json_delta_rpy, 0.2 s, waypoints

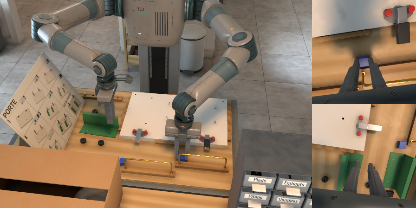R 655 -97 926, 0 0 -100, 100 0 0, 21. L 737 197 841, -1 0 -100, 0 100 0, 25. Base. Camera 1726 241 1935, -76 -11 -65, -14 99 -1

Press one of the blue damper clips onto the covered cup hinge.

{"right": {"position": {"x": 1.9, "y": -1.3, "z": 0.0}, "rotation": {"roll": -0.2, "pitch": -0.1, "yaw": -2.8}}, "left": {"position": {"x": -0.2, "y": 0.3, "z": 3.0}, "rotation": {"roll": 0.0, "pitch": 0.0, "yaw": -0.8}, "grip": 0.00}}
